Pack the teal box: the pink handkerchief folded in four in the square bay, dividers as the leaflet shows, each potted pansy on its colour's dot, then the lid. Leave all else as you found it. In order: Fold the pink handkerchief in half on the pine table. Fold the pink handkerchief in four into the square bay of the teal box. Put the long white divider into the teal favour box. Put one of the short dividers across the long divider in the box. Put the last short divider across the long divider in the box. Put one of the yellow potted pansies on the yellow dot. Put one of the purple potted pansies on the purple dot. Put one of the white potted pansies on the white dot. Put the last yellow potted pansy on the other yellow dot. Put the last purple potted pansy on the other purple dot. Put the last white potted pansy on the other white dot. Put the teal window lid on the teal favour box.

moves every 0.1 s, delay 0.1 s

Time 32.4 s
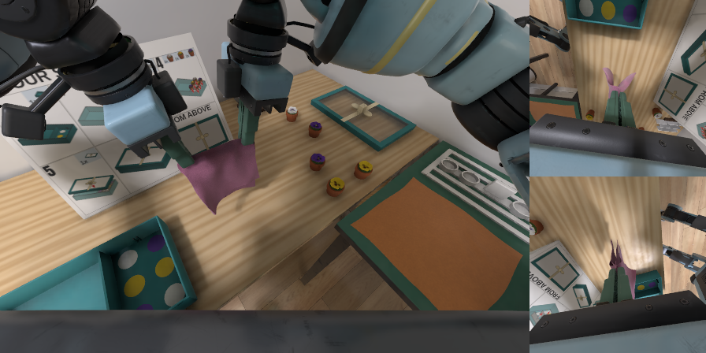C553 R490557310484598491547500412003e568526294 L466557298516598508453500588002e385521278 E500553

B500499514
B500498524
B501498533
B501498541
B501497549
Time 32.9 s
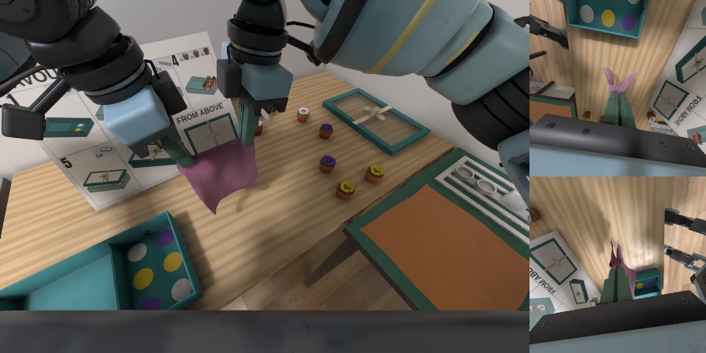C553 R489557310484598491547500412003e568526295 L466557298516598508453500588002e385521278 E500553

R501501501 B501496556
B501496564
B502496568
B502496573
B502496577
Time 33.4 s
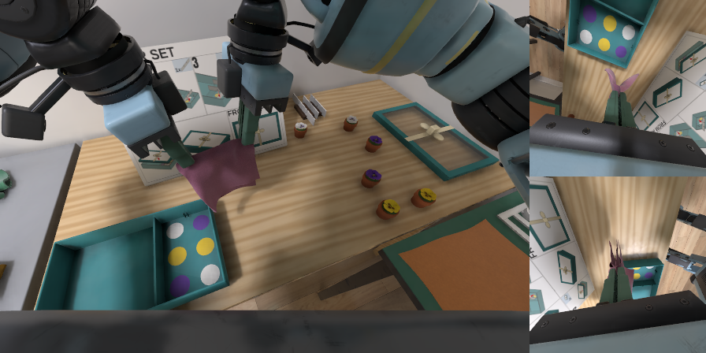C553 R490557310484598491547500412003e568526295 L466557298516598508453500588002e385521278 E500553

B502495580
L499501499 B502495580
B501495581
B501495580
B502495579
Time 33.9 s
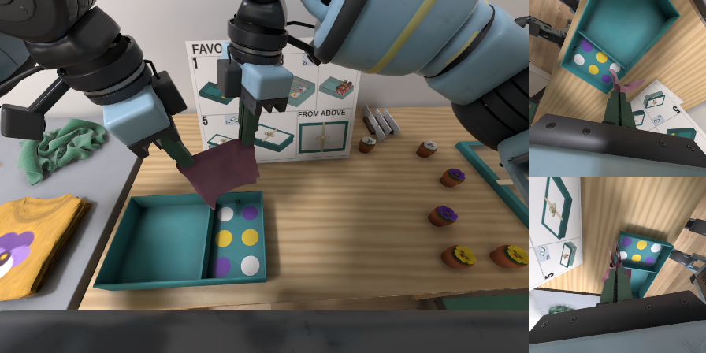C553 R490557310484598491547500412003e568526294 L466557298516598508453500588002e385521278 E500553

B502496575
B502496571
B502496567
B501496562
B501497554
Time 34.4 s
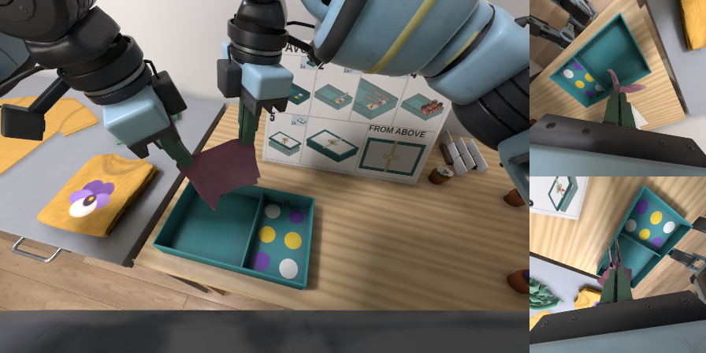C553 R490557310485598491547500412003e569526294 L466557298516598508453500588002e385521278 E500553

B501497547
B501498538
B500498530
B500499521
B500499511
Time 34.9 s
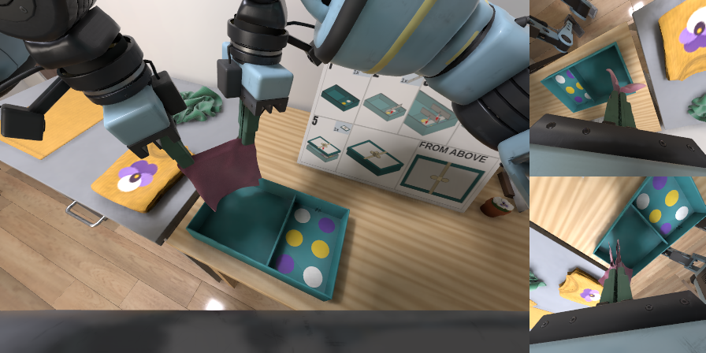C553 R490557310485598491547500412003e569526294 L466557298516598508453500588002e385521278 E500553

hold
hold
hold
hold
R500500500500500500500 L500500500500500500500
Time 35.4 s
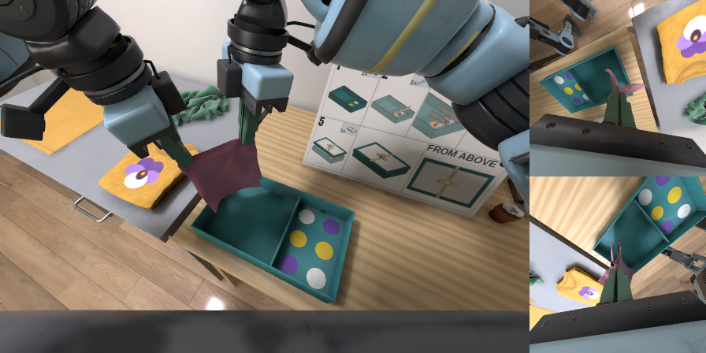C553 R490557310484598491547500412003e569526294 L466557298515598508453500588002e385521278 E500553

hold
hold
hold
hold
hold
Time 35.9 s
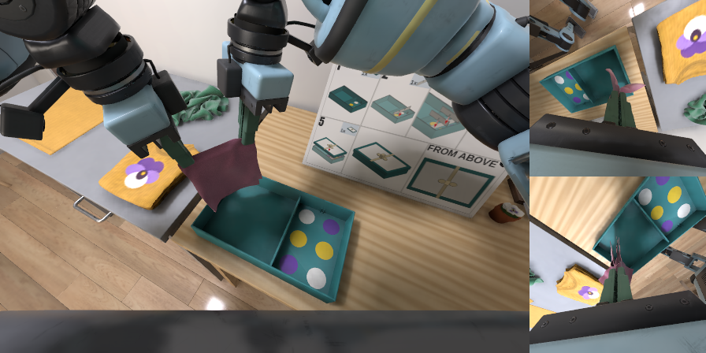C553 R490557310484598491547500412003e569526294 L466557298516598508453500588002e385521278 E500553

hold
hold
hold
hold
R503500501500502500500 L501500503500502500500
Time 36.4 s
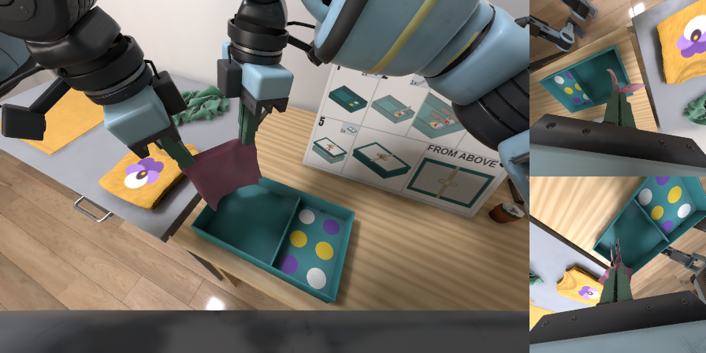C553 R490557310484598491547500412003e569526294 L466557298516598508453500588002e385521278 E500553

R506500502500505500500 L503500506500505500500
R510500503500509500500 L507500510500509500500
R514499504500512500500 L509499514500512500500
R516499505500514500500 L511499517500514500500
R516499505500515500500 L512499518500515501500
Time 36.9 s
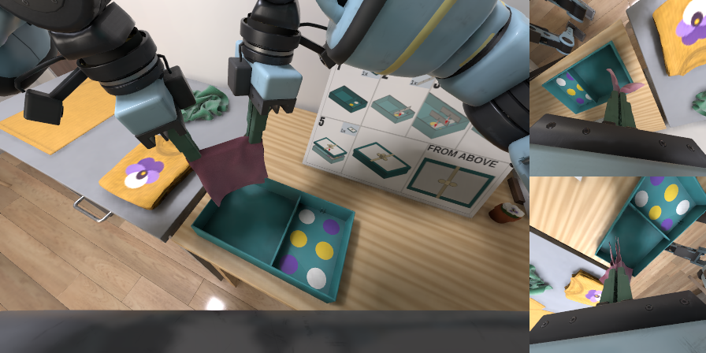C553 R494557311483598493536500407003e573527294 L469557302517598506464501593002e388522281 E500553

R516500505500515499500 L512500518500515501500
R516499505500515499500 L512500518500515500500
R515499505500515500500 L513499518501515500500
R515499505500515500500 L514499518501515500500
R515500504500515500500e513496496 L514500518500515500500
